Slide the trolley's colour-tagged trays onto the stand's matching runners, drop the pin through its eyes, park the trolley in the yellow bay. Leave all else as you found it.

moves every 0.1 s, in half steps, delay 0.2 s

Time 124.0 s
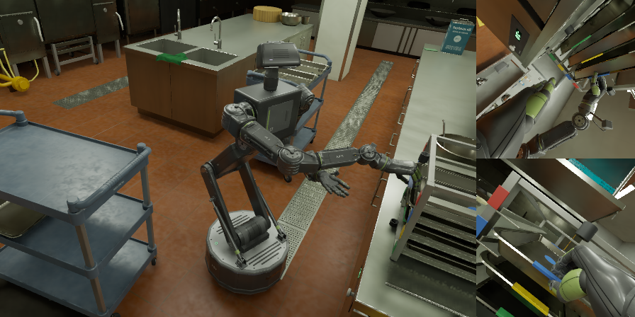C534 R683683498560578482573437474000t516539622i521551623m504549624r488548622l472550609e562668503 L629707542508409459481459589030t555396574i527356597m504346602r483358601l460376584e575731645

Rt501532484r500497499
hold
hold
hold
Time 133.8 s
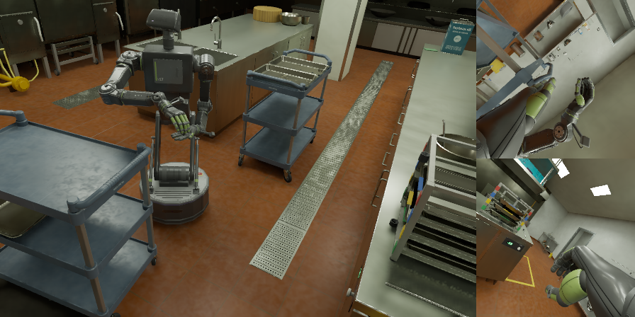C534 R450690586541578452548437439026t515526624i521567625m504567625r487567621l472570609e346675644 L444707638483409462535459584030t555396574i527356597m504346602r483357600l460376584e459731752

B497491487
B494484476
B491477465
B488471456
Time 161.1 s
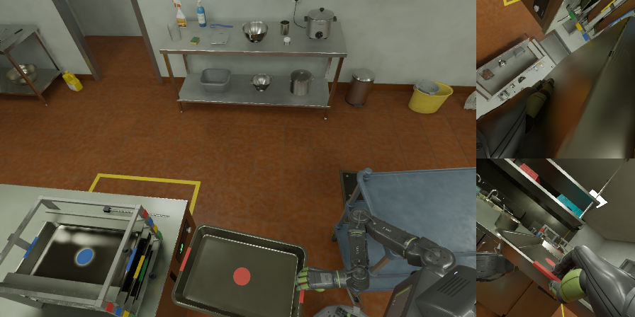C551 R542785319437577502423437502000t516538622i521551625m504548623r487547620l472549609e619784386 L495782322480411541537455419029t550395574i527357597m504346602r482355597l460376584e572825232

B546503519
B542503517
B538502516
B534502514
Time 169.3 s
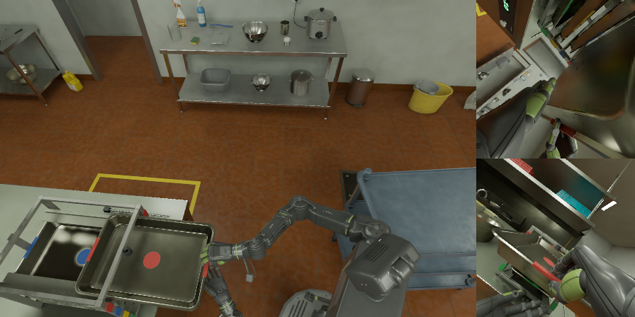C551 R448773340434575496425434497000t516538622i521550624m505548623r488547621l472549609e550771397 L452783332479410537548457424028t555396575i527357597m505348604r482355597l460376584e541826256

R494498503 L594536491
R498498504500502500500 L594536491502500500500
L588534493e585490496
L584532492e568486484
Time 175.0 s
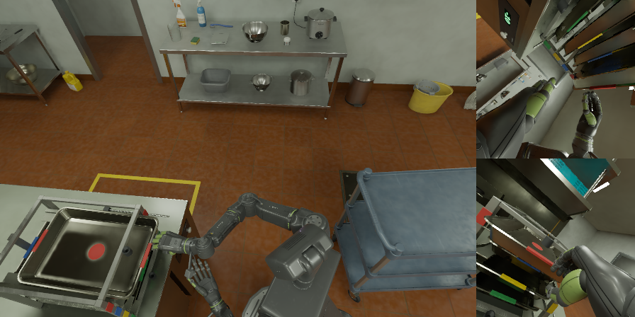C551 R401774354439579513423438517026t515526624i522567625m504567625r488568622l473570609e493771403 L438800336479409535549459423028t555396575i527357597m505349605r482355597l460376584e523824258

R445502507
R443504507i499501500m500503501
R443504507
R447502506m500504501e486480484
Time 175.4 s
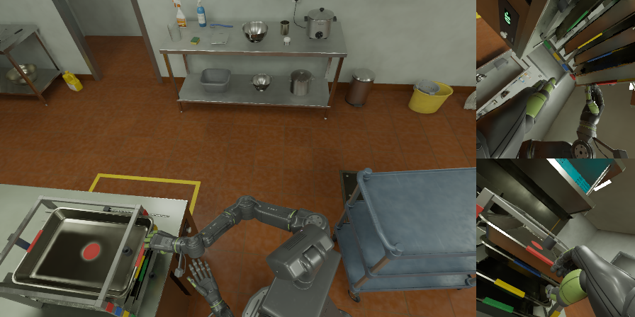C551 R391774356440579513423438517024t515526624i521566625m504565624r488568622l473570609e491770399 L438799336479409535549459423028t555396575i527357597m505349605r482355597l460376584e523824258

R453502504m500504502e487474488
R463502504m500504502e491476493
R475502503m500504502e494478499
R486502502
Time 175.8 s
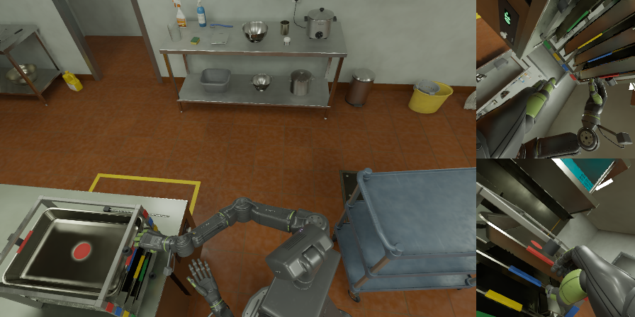C551 R381775357440579513423438517025t515526624i520567625m504566625r488568622l473570609e487766394 L438799336479409535549459423028t555396575i527357597m505349605r482355597l460376584e523824258

Rm500505501
Rm500505501
hold
hold
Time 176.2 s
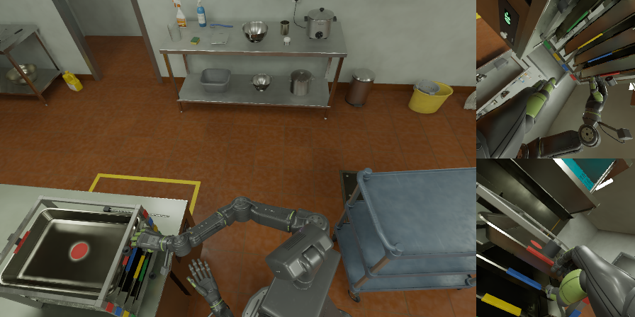C551 R379775358440579513423438517026t515526624i520567625m504567625r488568622l473570609e486763393 L438800336479409535549459423028t555396575i527357597m505349605r482355597l460376584e523824258

hold
R494502499m500501500
R490502499
R486502500e498486502
R484502500m500501501e498478504
R482502500m500501501e498480502
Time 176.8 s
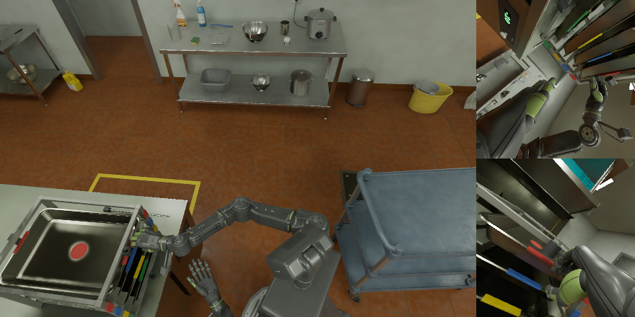C551 R379775358440579513423438517027t515526624i520567625m504569626r488568622l473570609e486763393 L438799336479409535549459423028t555396575i527357597m505349605r482355597l460376584e523824258

R482504500i501500500e498486500
R482504502e498486500
R482504502i501501500e498486500
R496504500e505504509
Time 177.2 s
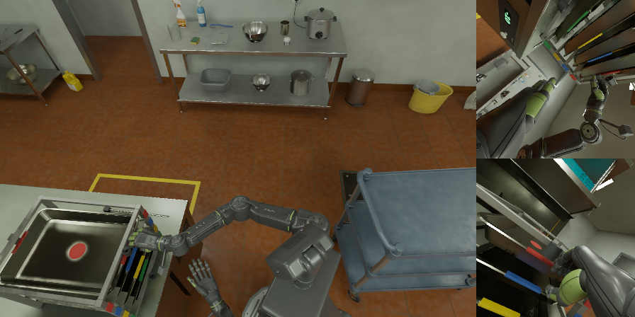C551 R376774358440579513423438517025t515526624i521566625m504566625r488568622l473570609e485759392 L438799336479409535549459423028t555396575i527357597m505349605r482355597l460376584e523824258

R498504500i500503501m501507502
hold
hold
hold
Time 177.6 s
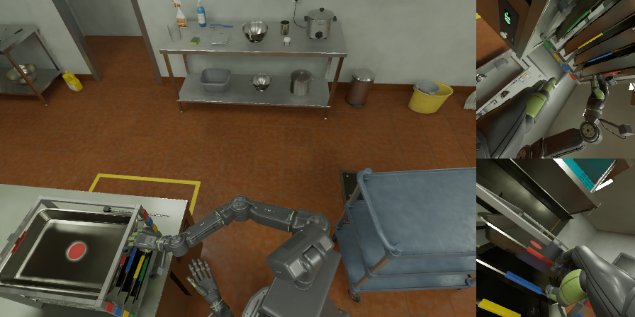C551 R376774358439578513424438517025t515526624i521567625m504567625r488568622l473570609e485759392 L438800336479409535549459423028t555396575i527357597m505349605r482355597l460376584e523824258

Rm500504500
R498502500
R514502498e509494523
R537500495e517494538
R563494494500496500500m499498500e527498556
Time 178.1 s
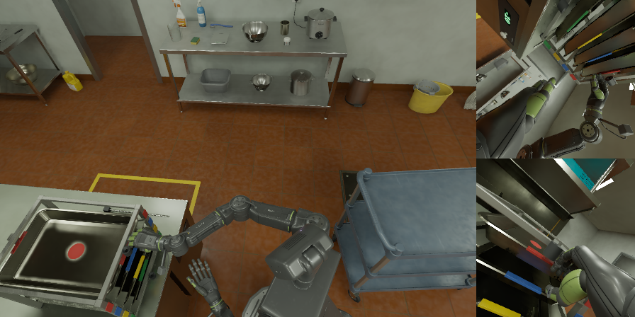C551 R376775358440579513423438517027t515526624i521568626m505568626r488568622l473570609e485759392 L438800336479409535549459423028t555396575i527357597m505349605r482355597l460376584e523824258

R579482498500492500500e536498567
R573460509500486498500m500497499e543482574
R562436520500478498500e549462577
R555422525500472498500
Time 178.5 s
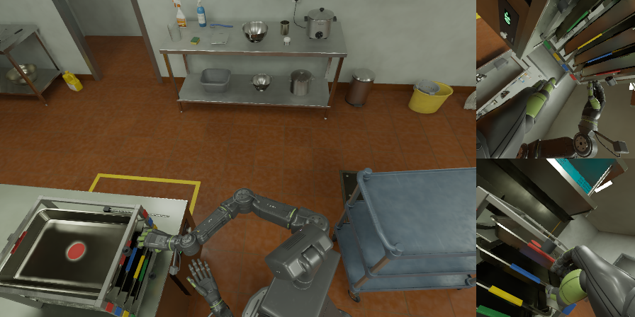C551 R387773357439578512423438516027t515526624i521568626m504570626r488568622l473570609e490758402 L438800336479409535549459423028t555396575i527357597m505349605r482355597l460376584e523824258

R551422526500470498500
R540436521500476498500
R527454513500482498500
R511476505
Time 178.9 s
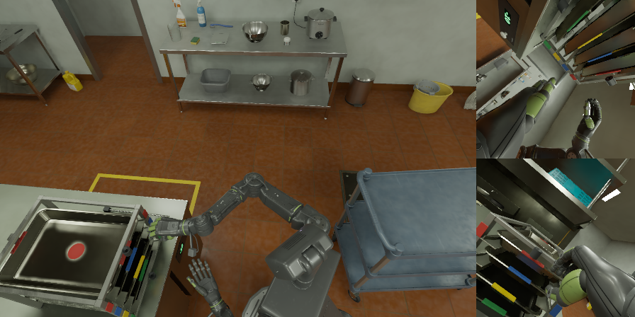C551 R403757362438579500421438500026t515526624i521568626m504568625r488568622l473570609e501750418 L438799336479409535549459423028t555396575i527357597m505349605r482355597l460376584e523825258

hold
R494500499500500500500
hold
R498504502t500494500i500506500m500506500r499506500l500506500 L498500500
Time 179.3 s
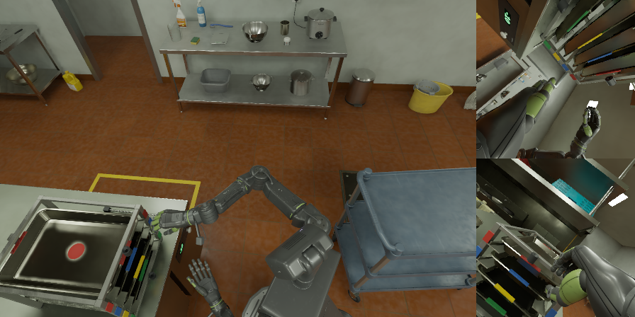C551 R407751363439579495421439493026t515526624i521568626m504568625r488568622l473570609e505746422 L438800336479409535549459423028t555396575i527357597m505349605r482355597l460376584e523825258

R502510514502500498500t500488500i500512500m500512500r499512500l500511500 L498496498500502502500
R508520531504500497500 L497492494497502506500
R519536557507498493500r500506500l500506500e548502536 L498486488495504511500
R530550580511498489500e572502551 L496480481494508517500
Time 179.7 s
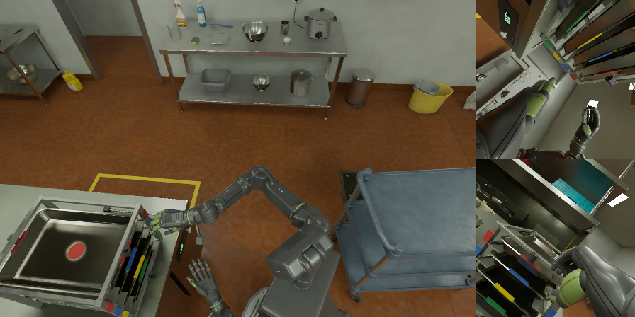C551 R407752365439579496421439493037t515521624i521573626m504573625r487574622l473576609e506746422 L438799336480409535548459423028t555396575i527357597m505349605r482355597l460376584e523825257

R537558595512498487500e576506550 L497474479494510519500
R538562601514498488500e581508546 L497474477494510519500
R538564601514498488500e582504540 L497474477492510519500
R540562600514498486500 L497474477491508521500
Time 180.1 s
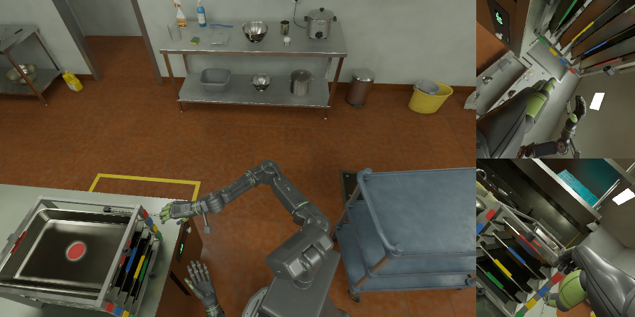C551 R414761381444583501417445488050t515515624i521580626m504579625r487580622l473582609e518747431 L438795333492409540549461422028t555396575i527357597m505349605r482355597l460376584e517824251

R538558599514498486500 L497472477493508521500
R538562601514500488500 L497474479493510521500
R538562599514500488500 L497472479494510519500
R540562600514498486500 L497472477492508519500
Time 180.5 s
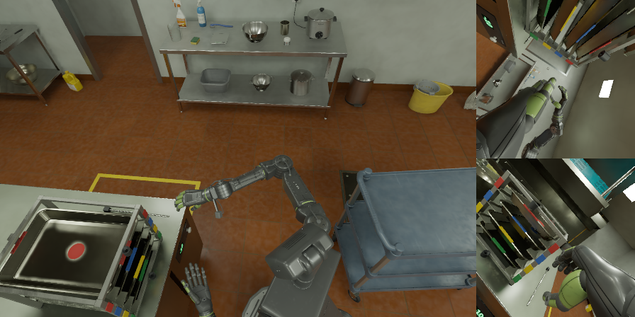C551 R424775404452587509413455481050t515514624i521580626m504579625r487580622l473582609e534748438 L439789328509412546550464421028t555396575i527357597m505349605r482355597l460376584e509823243

R540562600514498488500e553494511 L497474479491508521500
R540562602514498488500 L497472479493510521500
R538560601514498488500 L497472479494510519500
R538562599514498486500 L497472479494510519500
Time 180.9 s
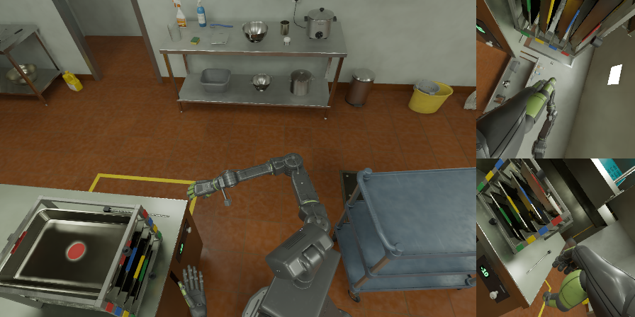C551 R433789427460590518410465476050t515514624i521580626m504579625r487580622l473582609e546748441 L439783324526418550550467420028t555396575i527357597m505349605r482355597l460376584e501821236

R540564600516498486500 L497472477493510521500
R540562600516498488500 L497472477492510519500
R538562597514498488500 L497472479492508519500
R538560599514498488500 L497472479493508521500
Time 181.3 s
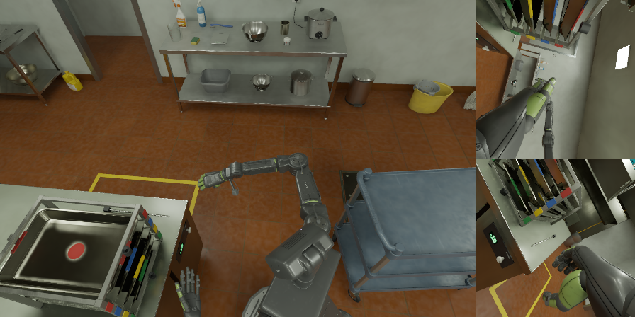C551 R441801447468591526407475472050t515514624i521580626m504579625r487580622l473582609e552750441 L440777320541425552548470418028t555396575i527357597m505349605r482355597l460376584e493817230

R540562600516498488500 L497472479493510521500
R538562597516498488500 L497472479494510519500
R537560593516498486500e480530496 L498474480494510519500
R534554585514498488500e477528493 L498476482494508517500
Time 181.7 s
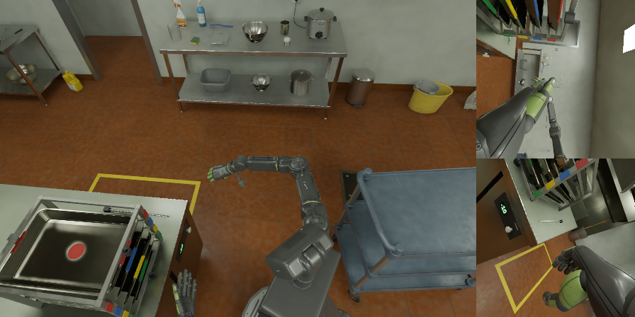C551 R451814470475591535406486469050t515514624i521580626m504579625r487580622l473582609e553757441 L440771315555436553547472417028t555396575i527357597m505349605r482355597l460376584e485813225

R526540564509498491500 L496482487495506511500
R515524540507500495500 L497488492497504508500
R506510517
hold
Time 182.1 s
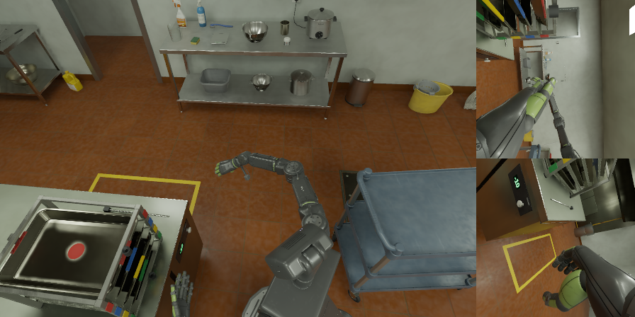C551 R460827490483589543406497467050t515514624i521580626m504579625r487580622l473582609e548763439 L441766311567447552546474415028t555396575i527357597m505349605r482355597l460376584e478808221

R498500500
hold
hold
hold
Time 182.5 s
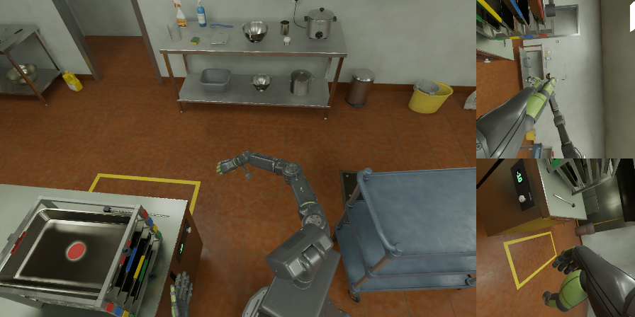C551 R461829494484588545406499467050t515514624i521580626m504579625r487580622l473582609e547764439 L441764311569449552545474415028t555396575i527357597m505349605r482355597l460376584e478808221

hold
R496500498 L494502497
R492500497 L492504497
L492504499
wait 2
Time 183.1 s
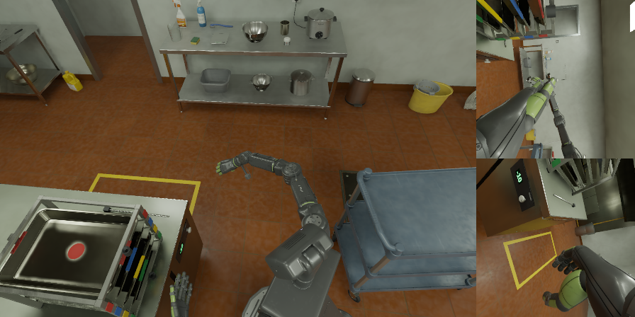C551 R460829494484588545406499467050t515514624i521580626m504579625r487580622l473582609e546764439 L441765310569449552545474415028t555396575i527357597m505349605r482355597l460376584e477808221

hold
B500499501
B502495506
B505488515
B508481523
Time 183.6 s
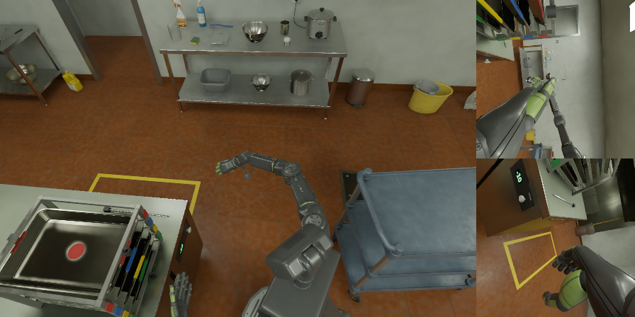C551 R460829494484588545406499467050t515514624i521580626m504579625r487580622l473582609e546764439 L441765310569449552545474415028t555396575i527357597m505349605r482355597l460376584e477808221

B511475531
B514470538
B516464545
B519459551
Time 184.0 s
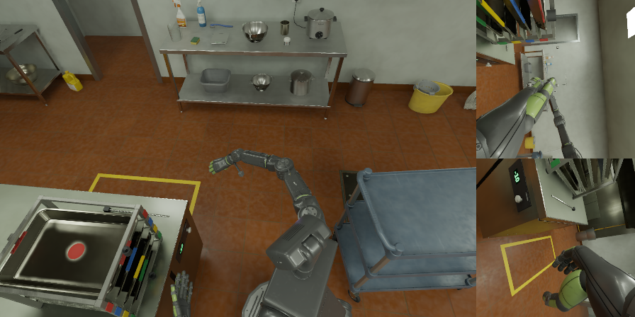C551 R447829497480588544409499460050t515514624i521580626m504579625r487580622l473582609e538765447 L442765313564449557552474419028t555396575i527357597m505349605r482355597l460376584e484808226

B521454557
B523450563
R500500502 B525447567
B527445571
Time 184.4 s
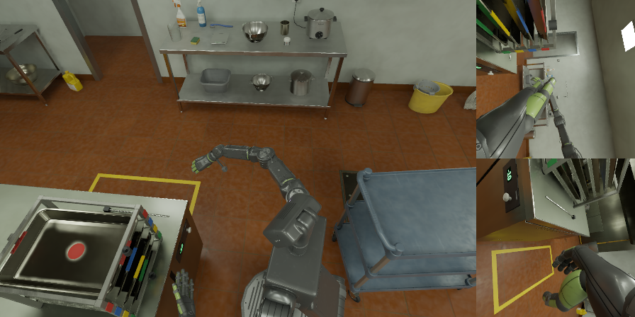C551 R418829500473588540416500445050t515514624i521580626m504579625r487580622l473582609e519765465 L443765317554449567565474428028t555396575i527357597m505349605r482355597l460376584e499808238

B528443573
B529440575
B529439577
B530439578
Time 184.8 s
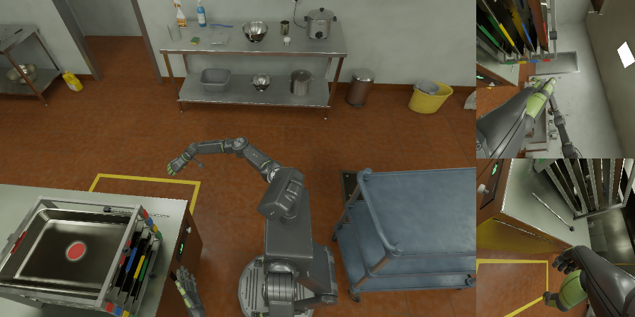C551 R386829498466588534428499430050t515514624i521580626m504579625r487580622l473582609e487765484 L446765323540449576577474442028t555396575i527357597m505349605r482355597l460376584e517808258

B530440577
B529440575
B527442573
B526445570
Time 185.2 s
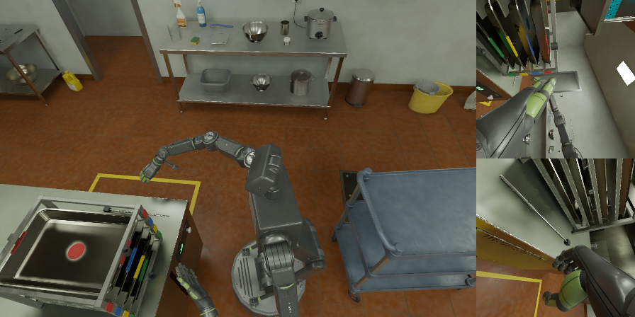C551 R342829484459588524450499414050t515514624i521580626m504579625r487580622l473582609e448765497 L445765332518449584590474465028t555396575i527357597m505349605r482355597l460376584e531808284

B525448567
B523451562
B522454558
B519459552
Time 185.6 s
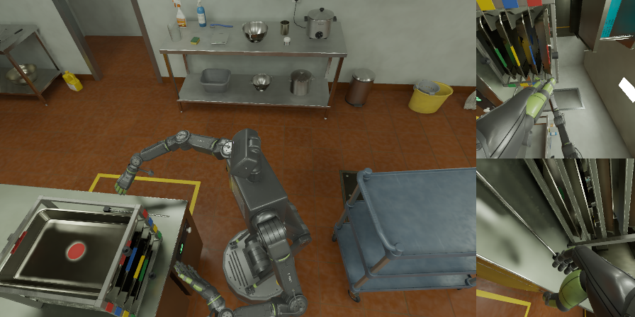C551 R310830465455588514469500405050t515514624i521580626m504579625r487580622l473582609e411765501 L444765339500449586595474484028t555396575i527357597m505349605r482355597l460376584e538808311

B516464545
B513470537
B511475531
B508481523
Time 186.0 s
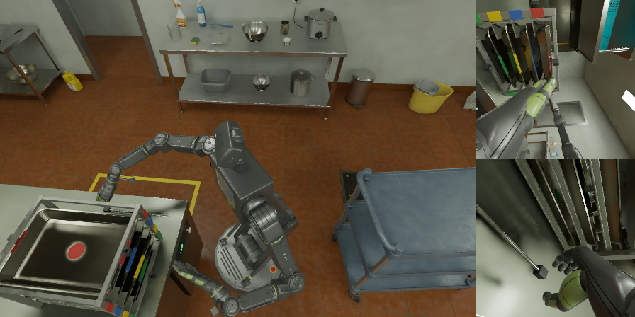C551 R290830448453588507484500401050t515514624i521580626m504579625r487580622l473582609e383764498 L442765343487449585597474499028t555396575i527357597m505349605r482355597l460376584e539808331

B505488515
B502495507
hold
hold
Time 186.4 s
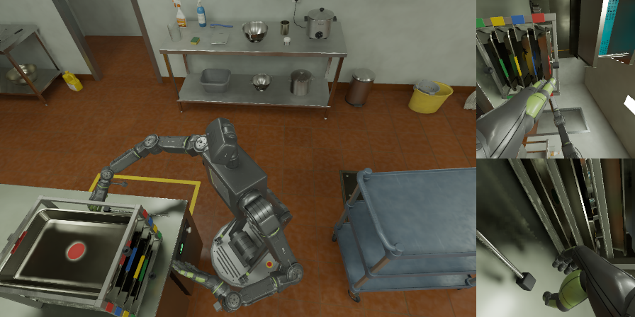C551 R283830440453588504490500401050t515514624i521580626m504579625r487580622l473582609e370764495 L441765345482449584596474505028t555396575i527357597m505349605r482355597l460376584e538808341

hold
hold
hold
hold
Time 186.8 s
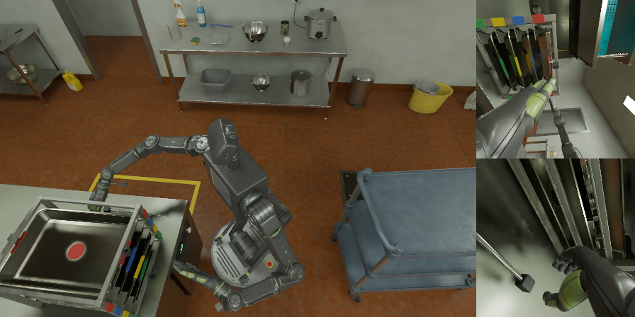C551 R284829439452588504490500400050t515514624i521580626m504579625r487580622l473582609e370764495 L442765344482449584597474505028t555396575i527357597m505349605r482355597l460376584e539808341

hold
hold
R506506503
R507520507
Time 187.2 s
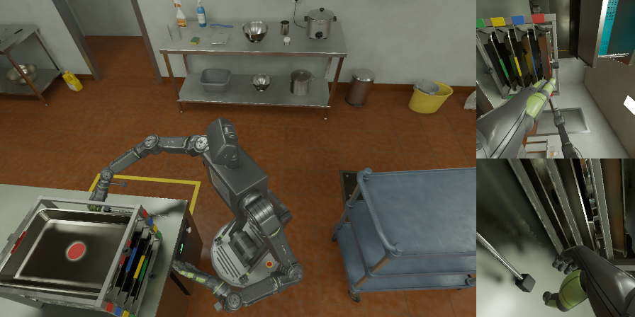C551 R283830439453588504490500400050t515514624i521580626m504579625r487580622l473582609e370765495 L441765344482449584596474505028t555396575i527357597m505349605r482355597l460376584e538808341

R508538513 L502498502
R510552515502502500500 L501496504
R508552513 L503496504
R507542509t500507500i500494500m500495500r500494500l500493500
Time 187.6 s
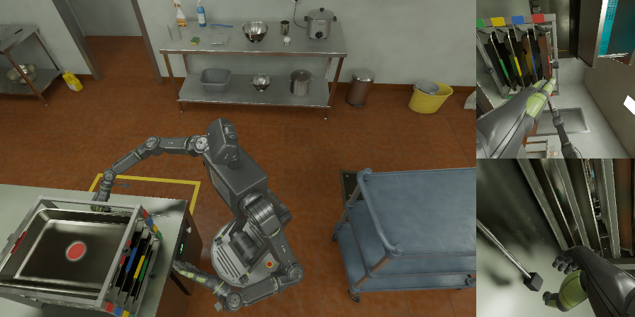C551 R285836441453588505490500401050t515514624i521580626m504579625r487580622l473582609e370767495 L441765345482449584596474505028t555396575i527357597m505349605r482355597l460376584e538808341

R506530503t500513500i500488500m500489500r500488500l500487500 L504498502
R504520500i500487500m500489500r500488500l500487500 L503496504
R502510500t500511500i500487500m500488500r500488500l500489500
Rt500503500i500493500m500495500r500494500l500495500 L504498502
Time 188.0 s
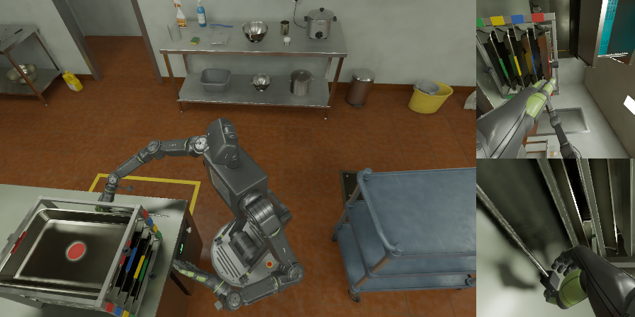C551 R286845443453588506489500401034t515523624i521572626m504572625r487571622l473573609e371773493 L441765345482449584596474505028t555396575i527357597m505349605r482355597l460376584e539808341

Rt500497500i500499499m500495500r500496500l500496500 L504498502
Rt500505499i500496499m500500499r500496500l500496500 L504496502
Rt501514496i499492498m500499499
Rt502522494i499489497m500498499r500497499 L502498502
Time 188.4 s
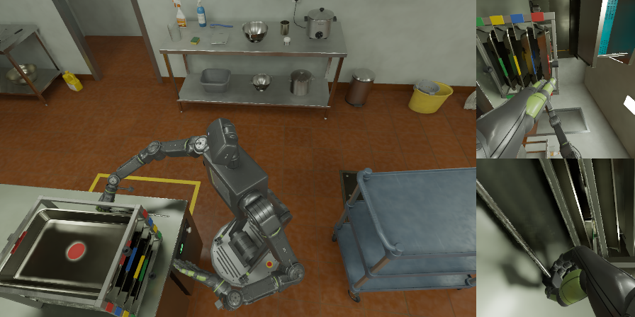C551 R286846443453588505489500401026t515525625i521565626m504565625r487564622l473565609e372774492 L442765346482449584596474505028t555396575i527357597m505349605r482355597l460376584e539808341

R502498500t502519495i499491497m500497499r501496499
Rt501517495
hold
Rm500497499
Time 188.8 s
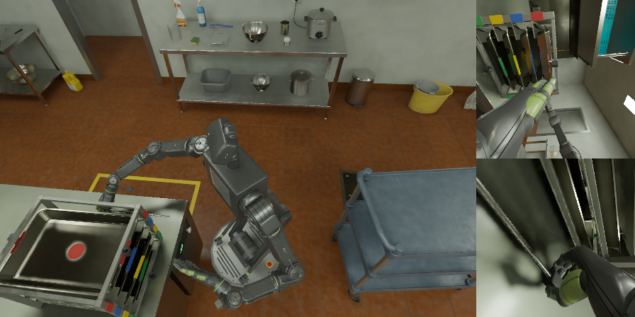C551 R285846443452588506489500401023t515527624i521565626m504565625r487563622l473562609e372774492 L442764346482449584596474505028t555396575i527357597m505349605r482355597l460376584e539808341

Rt501514496i500492498
R502496500500500502500r500496498
R502480500499500506500m500498499
R504460500501500512500
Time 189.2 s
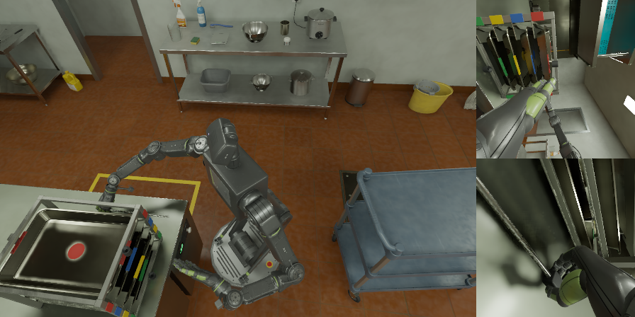C551 R285846443452588506489500401023t515527624i521565626m504565625r487563622l473562609e372774492 L442765346482449584596474505028t555396575i527357597m505349605r482355597l460376584e539808341

R506428499502500520500t500515496m500497499r501498499e504444553
R512406498503500527500i499491497
R514408498503500527500t500517496i499490497m500496499
R515424496501500522500t500518495i499489497
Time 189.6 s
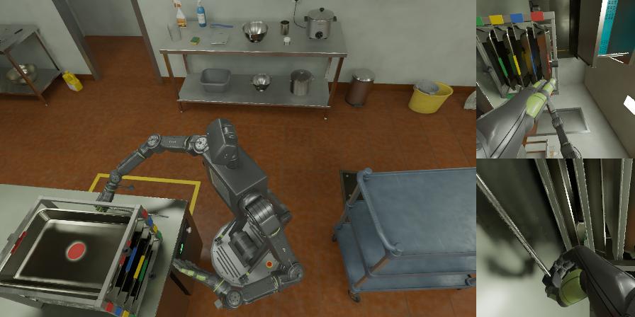C551 R286838443445583506489500401023t516527624i521565626m504565625r487561621l473562609e372768500 L441765346482449584596474505028t555396575i527357597m505349605r482355597l460376584e539808341

R513432496502500520500t500519494e505456525
R515432494502498520500i500488496m500495498e512476530
R517428494501498522500e523502539
R516426498503500525500e522512535 L504498500
